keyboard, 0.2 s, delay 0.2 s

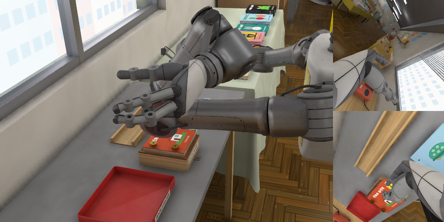R -36 675 1341, -36 30 -88, -1 94 33, 10, tips 15 30 134, 17 64 134, 7 47 80, -11 44 71. L -85 268 579, -100 1 -6, -6 -16 98, 104, tips 9 10 133, 26 -112 135, 6 -113 135, -11 -44 71. Base. Camera 816, -3 47 88, 100 5 0

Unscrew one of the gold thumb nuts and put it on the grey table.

R> a3 f21 s7 k3 z2
